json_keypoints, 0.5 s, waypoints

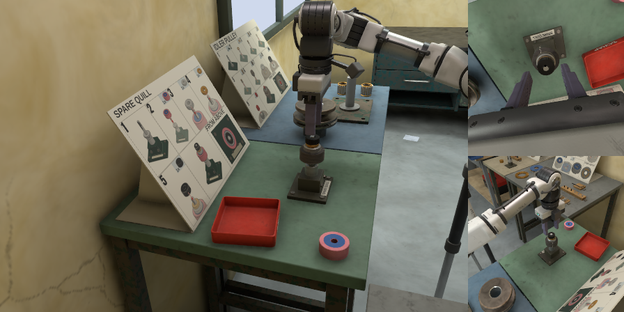R 682 150 172, 1 0 -100, 36 93 0, 48. Camera 820 976 545, 4 -88 -47, -100 -2 -6
{"arm": {"points": [681.4, 149.6, 291.6, 669.9, 118.0, 171.5, 694.5, 181.2, 171.6]}}

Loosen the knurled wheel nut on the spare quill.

{"arm": {"points": [682.0, 149.6, 265.3, 669.7, 118.0, 145.4, 694.5, 181.2, 145.3]}}
